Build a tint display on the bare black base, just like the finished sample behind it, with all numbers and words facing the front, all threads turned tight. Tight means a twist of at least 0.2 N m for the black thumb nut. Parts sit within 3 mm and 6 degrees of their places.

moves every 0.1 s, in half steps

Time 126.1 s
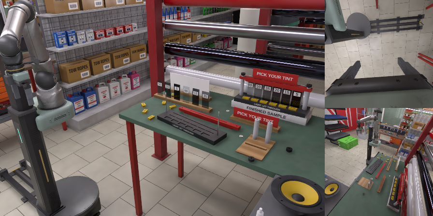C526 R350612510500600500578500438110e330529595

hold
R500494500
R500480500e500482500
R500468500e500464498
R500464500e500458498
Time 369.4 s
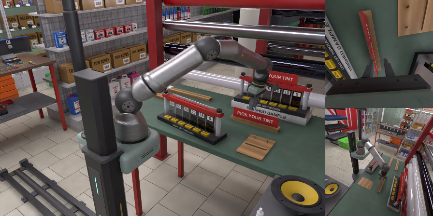C526 R610657567489599508434499425028e542568521

R521512516501490498500
R506504506
R502500501
hold
R500504500
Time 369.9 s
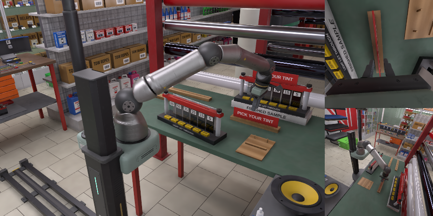C526 R613658569489599508438500422028e544572523

R502520501
R506536502
R506546502
R503544499
R500528500
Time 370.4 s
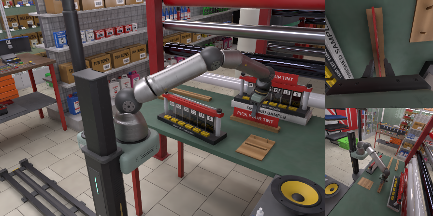C526 R614668569489599508438500422028e546577524

R500510500
hold
R500500500500500500472
R500500500
hold
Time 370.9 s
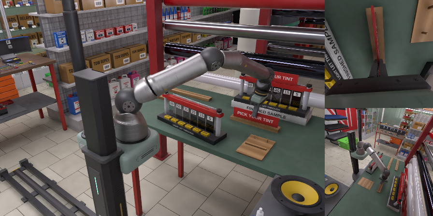C526 R614669569489599508438500422003e546577525

hold
hold
hold
R500480500
R498458499
R484434499
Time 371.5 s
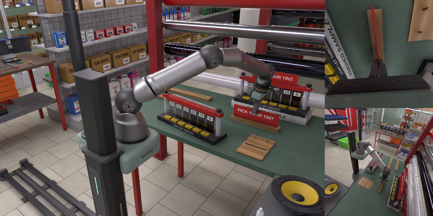C526 R613663569489599508438500422003e545575524

R465420499500502500500
R435416499500504500500e450410475
R404424498500504500500e434396470
R385436498498504499500e419396475
R378448498498506499500
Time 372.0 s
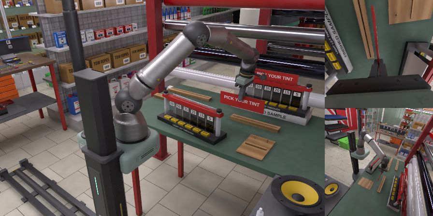C526 R590643569491599508435501424003e529550518

R375454496497506501500
R373456495499506502500
R373458498500506500500
R373458498500506500500
R372460497497506501500
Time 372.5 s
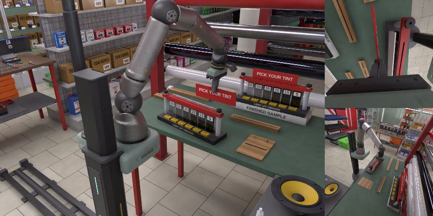C526 R556631568493599508430501428003e501529516

R371466498497504501500
R378478498499504502500
R391494497
R427514499500502500500
R467526500
